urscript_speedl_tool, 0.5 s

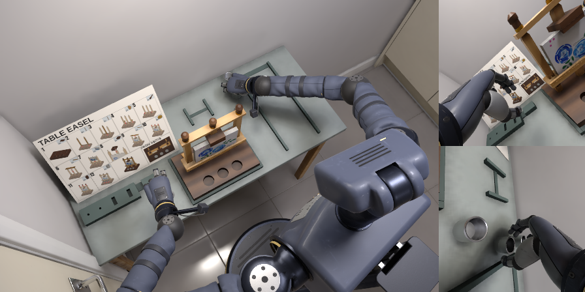R 86 1366 816, 9 91 41, -98 0 21, 53, tips 15 13 125, 23 81 126, 6 81 125, -10 40 66, -21 39 59. L -162 1197 366, -13 93 35, 32 37 -87, 38, tips 15 -20 124, 23 -73 126, 6 -73 125, -10 -41 66, -22 -40 59. Base. Camera 1405, 1 92 39, 100 -1 0

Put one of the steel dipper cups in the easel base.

speedl(in_tool([0.000, -0.001, 0.000, 0.00, 0.00, 0.00]), a=5) # right
rq_move(151) # right
set_thumb([0.000, 0.016, 0.000]) # right
set_index([0.000, -0.015, 0.000]) # right
set_middle([0.000, -0.015, 0.000]) # right
set_ring([0.000, 0.000, 0.000]) # right
set_little([0.000, 0.000, 0.000]) # right
speedl(in_tool([0.000, 0.000, 0.000, 0.00, 0.00, 0.00]), a=5) # left
rq_move(152) # left
set_thumb([0.000, 0.000, 0.000]) # left
set_index([0.000, 0.000, 0.000]) # left
set_middle([0.000, 0.000, 0.000]) # left
set_ring([0.000, 0.000, 0.000]) # left
set_little([0.000, 0.000, 0.000]) # left
set_base([0.000, 0.000, 0.000])
